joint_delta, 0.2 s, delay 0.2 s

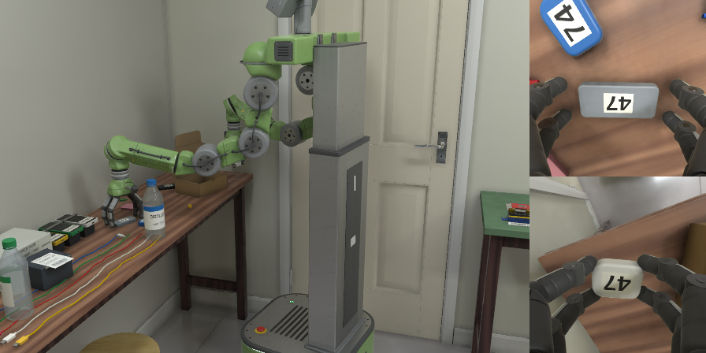R joints 0 -26 79 60 117 151 34, 461 -196 79, 1 0 -100, 11 99 0, 38, tips 19 -27 146, 18 27 146, -18 27 146, -18 -26 146. L joints 29 9 47 48 132 132 0, 511 436 18, 0 0 -100, 22 98 0, 100, tips 19 58 147, 18 -57 147, -18 -58 147, -18 57 146. Torso joints 609. Base. Camera -864 1759 704, 49 -82 -28, -86 -51 -1

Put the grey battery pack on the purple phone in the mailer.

R500500500499500500500485t499510497i504486496m504486496r504513497 L500501490503508488507496t500496500i500503500m500503500r500497500 B500500500
